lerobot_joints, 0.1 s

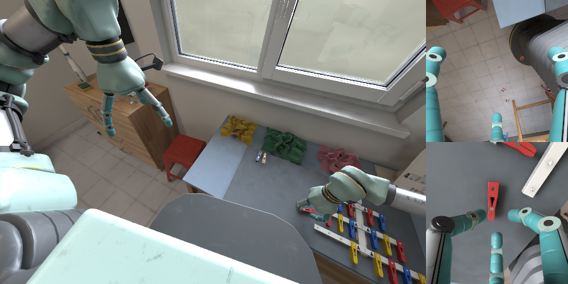R joints 74 61 -105 121 -135 83 58, 363 -298 63, -2 1 -100, -96 29 2, 36, tips 0 -26 147, 23 13 147, -23 13 147. L joints 109 62 -72 125 -120 146 -79, 340 299 419, 0 0 -100, 0 -100 0, 142, tips 0 82 147, 71 -41 147, -71 -41 147. Torso joints 384. Base. Camera 99 22 675, 62 18 -76, 28 -96 0
{"right_j1.pos": 74.5, "right_j2.pos": 61.1, "right_j3.pos": -105.4, "right_j4.pos": 121.4, "right_j5.pos": -135.2, "right_j6.pos": 82.7, "right_j7.pos": 58.0, "right_grip.pos": 25, "right_thumb_x.pos": 0.0, "right_thumb_y.pos": -25.9, "right_thumb_z.pos": 147.0, "right_index_x.pos": 22.5, "right_index_y.pos": 13.0, "right_index_z.pos": 146.5, "right_middle_x.pos": -22.5, "right_middle_y.pos": 12.8, "right_middle_z.pos": 146.8, "left_j1.pos": 108.6, "left_j2.pos": 62.3, "left_j3.pos": -72.2, "left_j4.pos": 124.8, "left_j5.pos": -120.4, "left_j6.pos": 146.2, "left_j7.pos": -79.2, "left_grip.pos": 100, "left_thumb_x.pos": 0.0, "left_thumb_y.pos": 82.0, "left_thumb_z.pos": 146.6, "left_index_x.pos": 71.1, "left_index_y.pos": -41.0, "left_index_z.pos": 146.5, "left_middle_x.pos": -71.1, "left_middle_y.pos": -41.0, "left_middle_z.pos": 146.5, "t1.pos": 384.2, "forward.pos": 0.0, "left.pos": 0.0, "turn_left.pos": 0.0}

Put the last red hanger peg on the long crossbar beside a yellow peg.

{"right_j1.pos": 75.1, "right_j2.pos": 61.6, "right_j3.pos": -109.0, "right_j4.pos": 121.5, "right_j5.pos": -137.9, "right_j6.pos": 78.4, "right_j7.pos": 41.2, "right_grip.pos": 25, "right_thumb_x.pos": 0.0, "right_thumb_y.pos": -25.9, "right_thumb_z.pos": 147.0, "right_index_x.pos": 22.5, "right_index_y.pos": 12.8, "right_index_z.pos": 146.6, "right_middle_x.pos": -22.9, "right_middle_y.pos": 12.9, "right_middle_z.pos": 147.0, "left_j1.pos": 108.6, "left_j2.pos": 62.3, "left_j3.pos": -72.2, "left_j4.pos": 124.8, "left_j5.pos": -120.4, "left_j6.pos": 146.2, "left_j7.pos": -79.2, "left_grip.pos": 100, "left_thumb_x.pos": 0.0, "left_thumb_y.pos": 82.0, "left_thumb_z.pos": 146.6, "left_index_x.pos": 71.1, "left_index_y.pos": -41.0, "left_index_z.pos": 146.5, "left_middle_x.pos": -71.1, "left_middle_y.pos": -41.0, "left_middle_z.pos": 146.5, "t1.pos": 384.2, "forward.pos": 0.0, "left.pos": 0.0, "turn_left.pos": 0.0}
